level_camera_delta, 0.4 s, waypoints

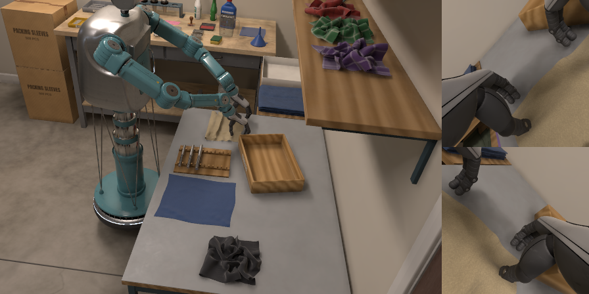R 158 1136 1652, -3 100 0, 100 3 -6, 44, tips 15 17 124, 22 76 125, 4 76 126. L 175 1137 1818, -4 100 1, -98 -4 20, 44, tips 15 -17 124, 21 -76 125, 4 -77 125. Base. Camera 1960, 4 59 80, 100 -6 0

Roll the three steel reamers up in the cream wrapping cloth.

R499508501500500500501t500500500i500500500m500500500 L500507500500500500501t500500500i500499500m500500500 B500500500
